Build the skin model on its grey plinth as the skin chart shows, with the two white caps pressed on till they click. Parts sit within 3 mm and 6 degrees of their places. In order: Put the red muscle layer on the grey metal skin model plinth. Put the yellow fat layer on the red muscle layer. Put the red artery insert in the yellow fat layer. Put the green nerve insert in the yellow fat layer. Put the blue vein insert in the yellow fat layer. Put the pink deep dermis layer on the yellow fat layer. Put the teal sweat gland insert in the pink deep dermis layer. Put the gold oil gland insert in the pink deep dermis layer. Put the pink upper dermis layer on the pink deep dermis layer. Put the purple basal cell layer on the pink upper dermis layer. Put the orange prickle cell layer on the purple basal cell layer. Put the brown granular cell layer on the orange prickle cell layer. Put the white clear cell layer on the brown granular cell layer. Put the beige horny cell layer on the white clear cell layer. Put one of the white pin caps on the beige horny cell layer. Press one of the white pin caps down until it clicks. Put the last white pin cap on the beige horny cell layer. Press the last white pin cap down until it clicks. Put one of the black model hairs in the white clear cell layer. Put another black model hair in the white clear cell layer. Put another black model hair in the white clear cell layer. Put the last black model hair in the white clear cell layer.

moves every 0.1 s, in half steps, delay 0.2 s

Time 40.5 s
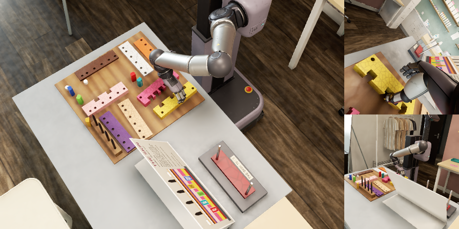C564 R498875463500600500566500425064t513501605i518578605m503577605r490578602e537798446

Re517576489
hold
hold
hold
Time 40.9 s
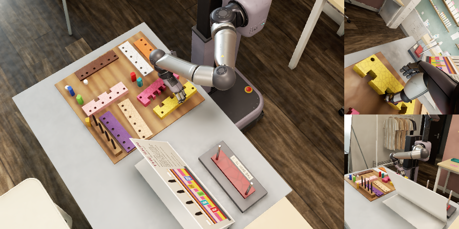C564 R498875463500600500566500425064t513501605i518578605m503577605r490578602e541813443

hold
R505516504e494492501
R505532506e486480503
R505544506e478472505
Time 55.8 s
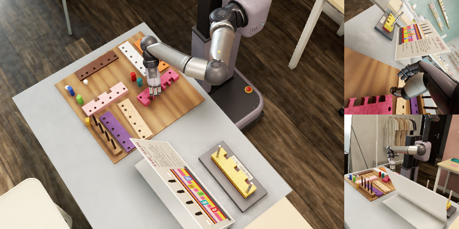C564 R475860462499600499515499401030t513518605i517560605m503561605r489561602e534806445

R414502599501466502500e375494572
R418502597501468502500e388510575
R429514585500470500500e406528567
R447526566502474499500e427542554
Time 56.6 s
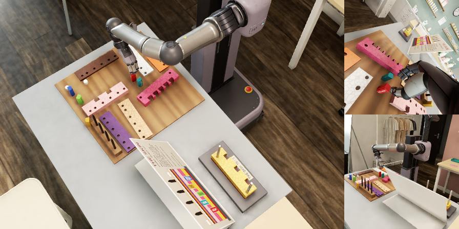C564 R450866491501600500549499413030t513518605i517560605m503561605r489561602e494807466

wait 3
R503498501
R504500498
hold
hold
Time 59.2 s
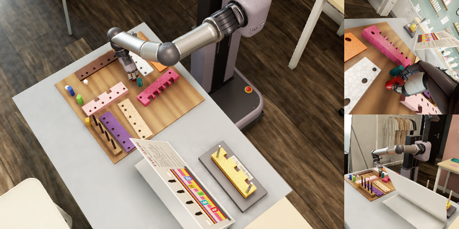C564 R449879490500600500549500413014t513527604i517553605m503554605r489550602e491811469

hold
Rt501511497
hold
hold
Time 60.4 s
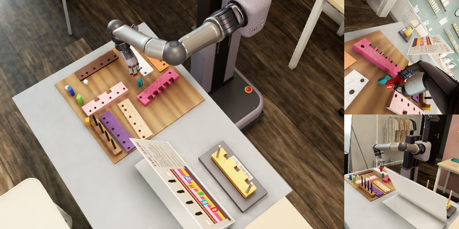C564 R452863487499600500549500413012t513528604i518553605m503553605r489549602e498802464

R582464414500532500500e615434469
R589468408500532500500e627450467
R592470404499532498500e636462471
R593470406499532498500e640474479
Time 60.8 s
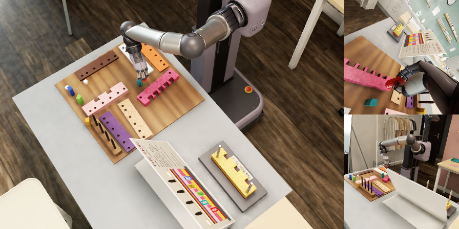C564 R465853473500600500532500405012t513528604i518553605m503553605r489549602e515786459

R591470407499530498500e645486487
R591470407497530499500e649496496
R591470407497530499500e650506507
R591470407497532499500e649516517
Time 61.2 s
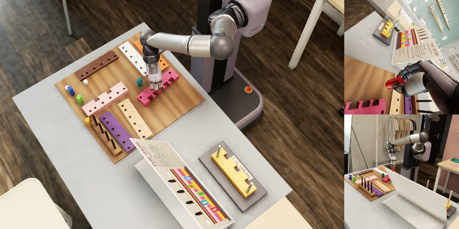C564 R481848456500600500512500401012t513528604i518553605m503553605r489549602e540780455

R591470407499532498500e643526527
R591470407499532498500e634534536
R591470407499530498500e622542540
R591470407498530501500e609546544
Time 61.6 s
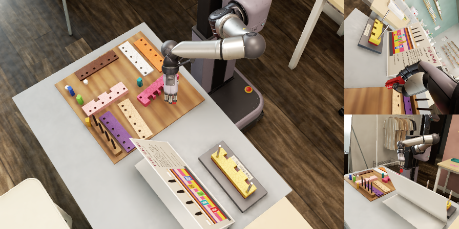C564 R497843439500600499493499400012t513528604i518553605m503553605r489549602e567783457

R591470407497530499500e595558538
R591470407497532499500e580560537
R592470409499532498500e564556532
R592470409499532498500e549546529
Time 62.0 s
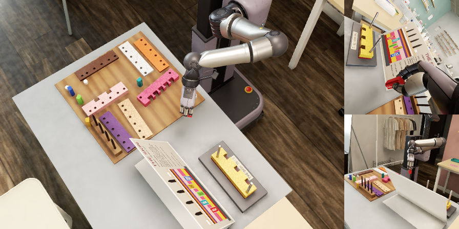C564 R513838422499600499475499403012t513528604i518553605m503553605r489549602e587791464

R590470410497532499500e536540522
R589470408497532499500e521534509
R589470408498532501500e511534499
R590472410498534501500e501532488
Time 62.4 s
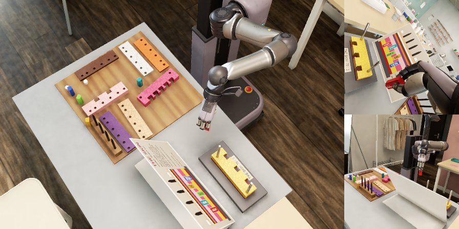C564 R528833405500600499456499410012t513528604i518553605m503553605r489549602e597800469

R584480415497538499500e492532480
R577488423497542499500e482528471
R567498433497544499500e477524469
R559508440497542499500e472514467
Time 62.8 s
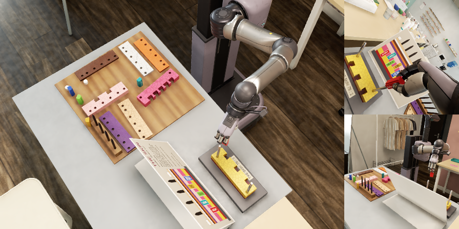C564 R542829390499600499441498419012t513528604i518553605m503553605r489549602e598806468

R562528438497528499500e469516467
R567550433e465522464
R564578437499504498500e466538466
R554600447
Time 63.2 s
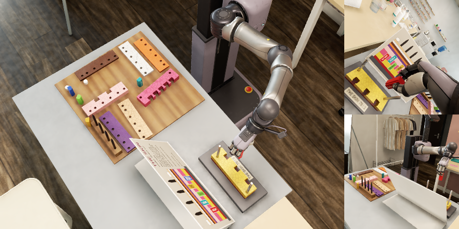C564 R555830376498600498421498438012t513528604i518553605m503553605r489549602e593809462

R538614464
R525616478
R513598491
R506574499
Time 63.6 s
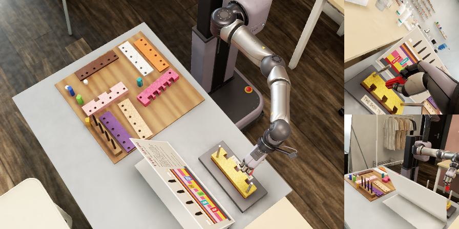C564 R565846366499600499420498440012t513528604i518553605m503553605r489549602e587816456

R501542502
hold
hold
hold
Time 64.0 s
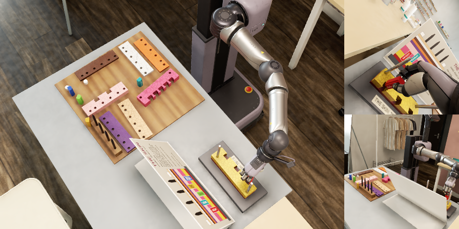C564 R566861364499600498420498440012t513528604i518553605m503553605r489549602e587823456

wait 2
R500496504
R501494506
hold
R500496504
hold
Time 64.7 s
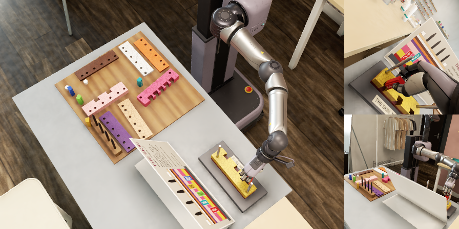C564 R566862364499600498420498439012t513528604i518553605m503553605r489549602e587823456

hold
R501500502502502504500
R501504502503502505500
R501508502504502507500
R503510501503502505500
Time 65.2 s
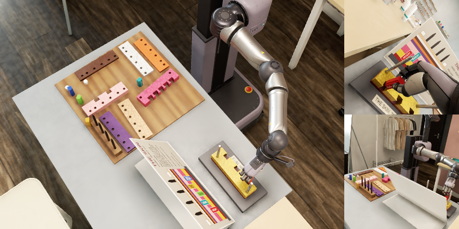C564 R566862365499600498420498440012t513528604i518553605m503553605r489549602e587823456

R501508502502502504500
R501508502
R501508502
R501508502
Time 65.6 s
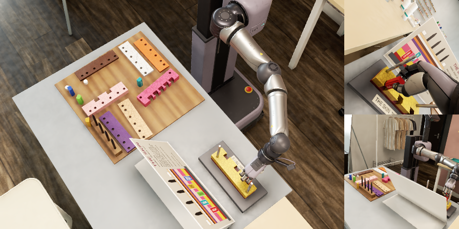C564 R566864364495600501420496441012t513528604i518553605m503553605r489549602e586824455

hold
hold
hold
R500498504
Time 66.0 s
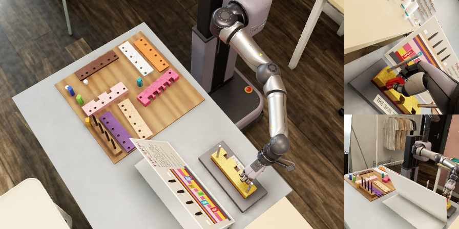C564 R566866364495600501420496441012t513528604i518553605m503553605r489549602e585825455

Rt502511497i499492498m501495498
hold
R502500504
R502510504
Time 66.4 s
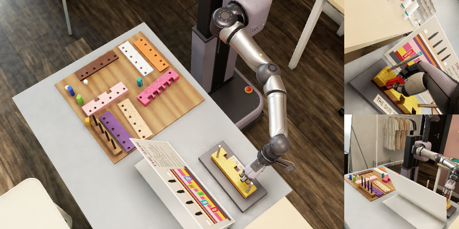C564 R566866364495600501419496441012t513528604i517553605m504553605r489549602e585825455

R502520504e497518499
R502526504
R501526502
R501518502
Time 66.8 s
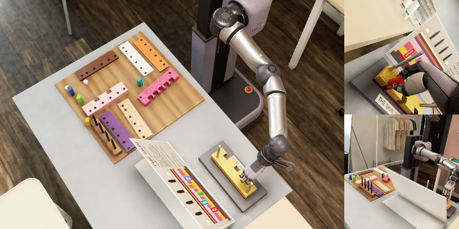C564 R567868364495600501419496441012t514528604i517553605m504553605r489549602e585826455

hold
hold
hold
hold
Rt501509497i500494498m500497499
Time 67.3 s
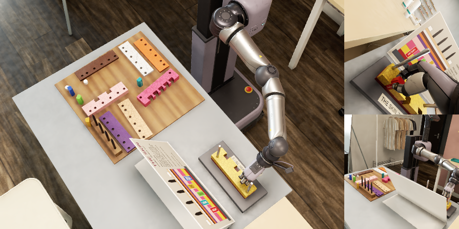C564 R567871364495600501419496441012t513528604i517553605m504553605r489549602e585829455

Rt500503499i500498499m500499499
Rt500499500i500501500m500501500r500501500
Rt500498500i500502500m500502500r500503500
Rt500497500i500503500m500503500r500504500
Rt500496500i500504500m500504500r500505500
Rt500495500i500504500m500504500r500508500
Rt500496500r500507500
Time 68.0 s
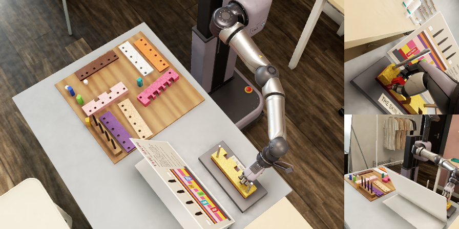C564 R567872364495600501419497441018t513525604i517556605m504556605r489552602e585829455

hold
hold
hold
hold
R500466504
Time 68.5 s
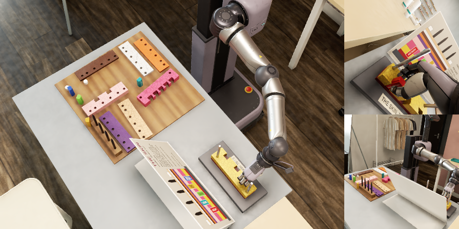C564 R567872364495600501419496441026t513520604i517559605m504559605r489560602e585829455

R498434505
R492398511
R484382517e514450504
R468380530
R451388544500502500500t500498500i500502500m499502500r500501500
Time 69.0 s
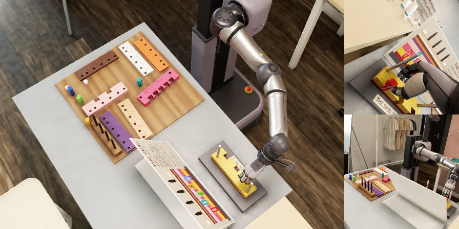C564 R566863365495600501419496441026t513520604i517559605m504559605r489560602e586824455

R432412560500510500500
R416436573500520500500e528478524
R405468581500524500500e527496526
R400488584500524500500e522506520
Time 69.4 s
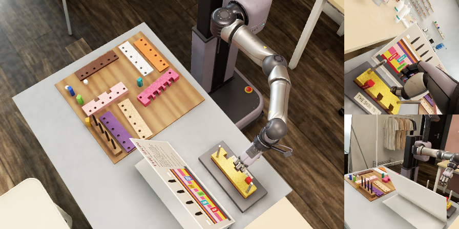C564 R558843371496600500419497442029t513519604i517560605m503560605r489560602e591816459

R398504585500522500500e517510516
R398508585500520500500e513508511
R394514583500520500500e504506503
R393516581500520500500e495506494
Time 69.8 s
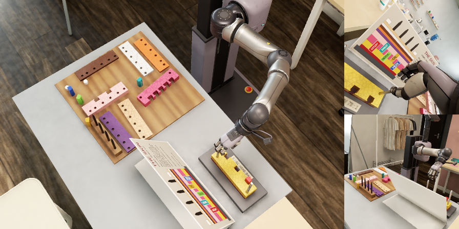C564 R541840385496600501411497454030t513518604i517561605m503561605r489561602e595816463

R391514577500520500500
R391514575500520500500
R389514572500520500500e470494473
R388514570500518500500e463494468
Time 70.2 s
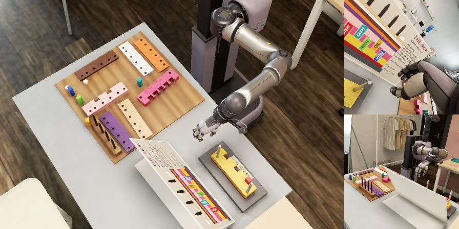C564 R522842399497600501406497465030t513518604i517561605m503561605r489561602e595816463

R386514567500518500500e453496462
R385512565500518500500e447494460
R383512561500520500500e437494456
R382512560500520500500e425490456
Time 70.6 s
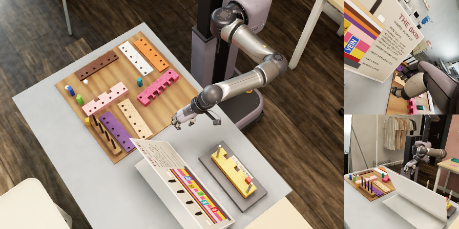C564 R502845412498600501403498476030t513518604i517561605m503561605r489561602e589815457

R380514556500520500500e416494456
R379514554498518501500e409492460
R378514551498518501500e402494463
R379514550498518501500e398496470
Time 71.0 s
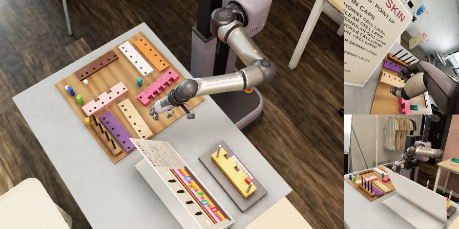C564 R482848422499600501401499488030t513518604i517561605m503561605r489561602e576813449

R377514546500520500500e388500475
R377512544500520500500e385500483
R375512541500518500500e383506492
R376514540498518501500e378506501
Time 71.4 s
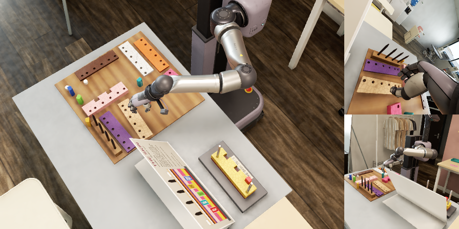C564 R460851431499600501400499499030t513518604i517561605m503561605r489561602e557812444

R375514538498518501500e374516510
R374514535498518501500
R373512533498518501500
R374514530498518501500
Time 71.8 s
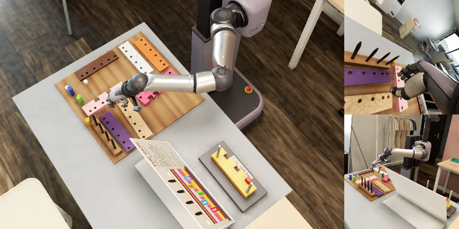C564 R437854438500600501401499511030t513518604i517561605m503561605r489561602e536813443

R380516529498520501500
R390520526498518501500
R418530520498514501500
R448536514
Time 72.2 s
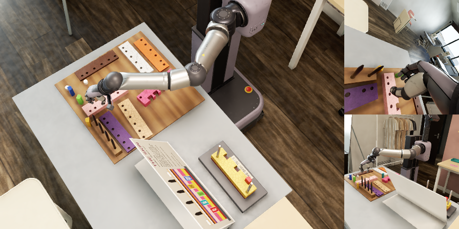C564 R417856443500600501402500521030t513518604i517561605m503561605r489561602e512816451

R478526505
R494512501
hold
hold
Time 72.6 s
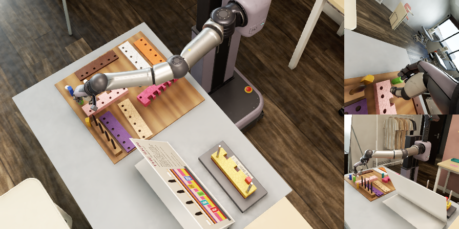C564 R403862446500600500404500528030t513518604i517561605m503561605r489561602e499819460

hold
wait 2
R504498498
R505498497
R505498497
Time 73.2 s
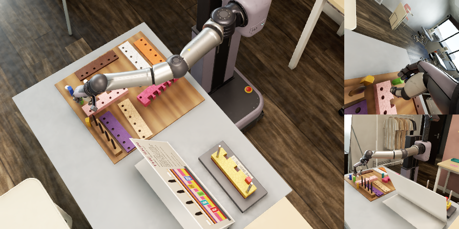C564 R402863446500600500404500528030t513518604i517561605m503561605r489561602e499819460

hold
hold
hold
B496500500
B485500497
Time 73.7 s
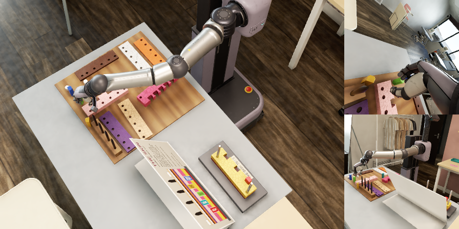C564 R403863446500600500404500528030t513518604i517561605m503561605r489561602e499819460

B471501494
B464501492
B468501493
B482500496
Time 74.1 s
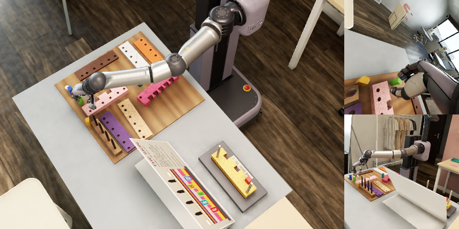C564 R399863451500600501404499529030t513518604i517561605m503561605r489561602e495819465

hold
hold
hold
hold
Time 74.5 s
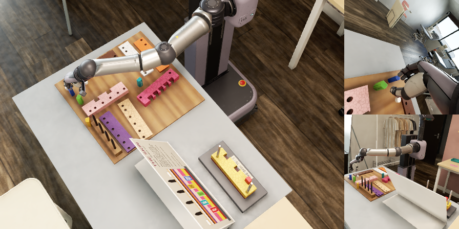C564 R391863462500600500405500530030t513518604i517561605m503561605r489561602e488819473

hold
hold
hold
R504510498
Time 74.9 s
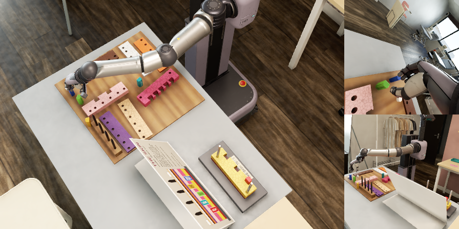C564 R392863461500600500405500530030t513518604i517561605m503561605r489561602e488819473

R502522499500498500500
R502530499
R502526499
R502516499
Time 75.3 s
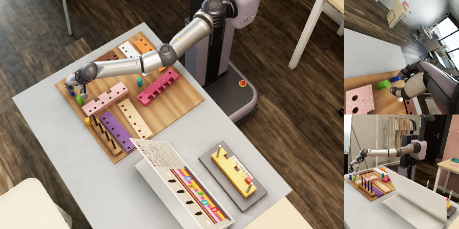C564 R392865461500600500405500530030t513518604i517561605m503561605r489561602e488819473

hold
hold
hold
hold
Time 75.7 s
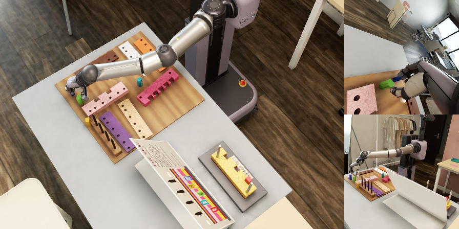C564 R392868460500600500404500529030t513518604i517561605m503561605r489561602e488820474

hold
R504498503
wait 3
R499522503
R495544503
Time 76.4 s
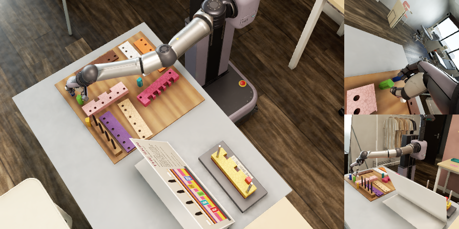C564 R392868461500600500404500529030t513518604i517561605m503561605r489561602e488820474

R495556503
R498548501
R503530501
hold
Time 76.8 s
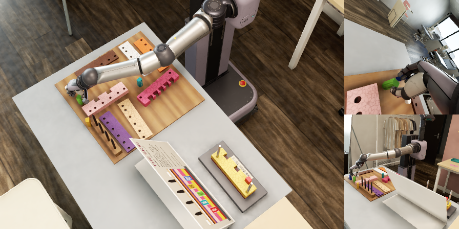C564 R391875461500600500404500529030t513518604i517561605m503561605r489561602e486822476

hold
Rt500504500i500497500m500497500r500495500
R503498501t500512500i500489500m500489500r500488500
hold
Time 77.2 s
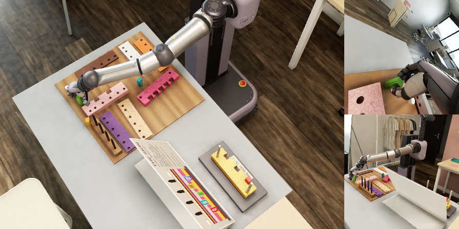C564 R391879461500600500404500529030t513518604i517561605m503561605r489561602e485823476

Rt500501500i500498500m501500500r500497500
Rt500505498i500499499m501501499r500498500
Rt501511496i500496498m500499499
Rt501513496i500493498m500496499
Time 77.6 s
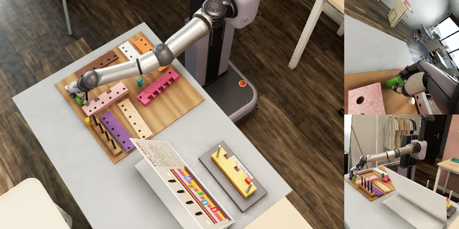C564 R391879461500600500404500529016t513525605i517554605m503554605r489551602e485823476

hold
Ri500492498m500496499
hold
Rm500496499
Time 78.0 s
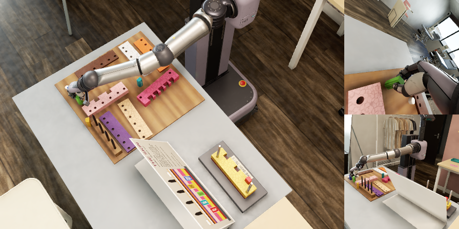C564 R391879461500600500404500529013t513528604i518554605m503554605r489549603e485823476

hold
R505494502
R511470499
R521444493500498500500
R552434475500492500500
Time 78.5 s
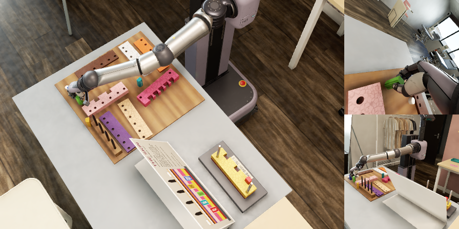C564 R391879461500600500404500529013t513528604i518553605m503554605r489549603e485823476

R585440460498486501500
R610450447499480503500
R620454444501480502500e624468435
R621460443501480502500e622472449
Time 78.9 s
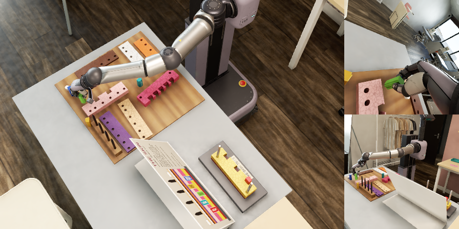C564 R398870457500600500403500525013t513528604i518553605m503554605r489549603e495819468

R621462443500482500500e618472463
R623464442500480500500e612474473
R623464442502480499500m500495498e613476483
R621464443502480499500e609478493
